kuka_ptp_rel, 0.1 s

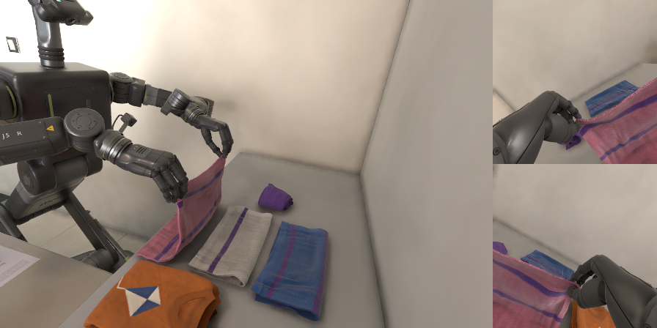R joints 88 46 -79 108 39 -52 68, 601 -106 995, 37 28 -89, 89 15 42, 0, tips 17 43 123, 22 58 126, 4 57 125, -13 51 122, -28 53 109. L joints 77 45 -67 121 24 -83 80, 559 147 995, 44 -10 -89, -89 -15 -43, 0, tips 16 -46 122, 22 -60 126, 4 -51 123, -13 -51 122, -28 -53 109. Torso joints 240. Base. Camera 954 -517 1304, -38 83 -40, 89 45 9

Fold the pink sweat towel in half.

R: PTP_REL {A1 -0.54, A2 -0.69, A3 -0.10, A4 -1.32, A5 -0.85, A6 0.87, A7 -0.23}
L: PTP_REL {A1 -0.47, A2 -0.18, A3 -0.23, A4 -1.14, A5 -0.90, A6 1.20, A7 -0.21}
